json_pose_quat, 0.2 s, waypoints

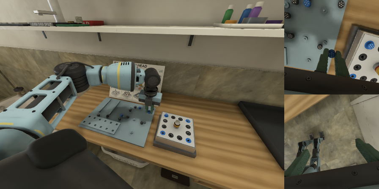R 315 -386 316, 0 0 -100, 0 -100 0, 110. L 526 225 112, 0 1 -100, 24 -97 -1, 16. Base. Head 32 36. Camera 164 46 517, 69 43 -59, 53 -85 0
{"right": {"position": [0.315, -0.386, 0.316], "rotation": [0.000, 1.000, 0.001, -0.001], "gripper": 0.110}, "left": {"position": [0.526, 0.225, 0.112], "rotation": [0.003, -0.993, -0.122, -0.002], "gripper": 0.016}, "base": [0.000, 0.000, 0.000], "head": [0.559, 0.627]}

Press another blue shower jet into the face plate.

{"right": {"rotation": [0.000, 1.000, 0.001, 0.000]}, "left": {"position": [0.502, 0.180, 0.121], "rotation": [0.001, -0.994, -0.113, 0.002], "gripper": 0.000}}
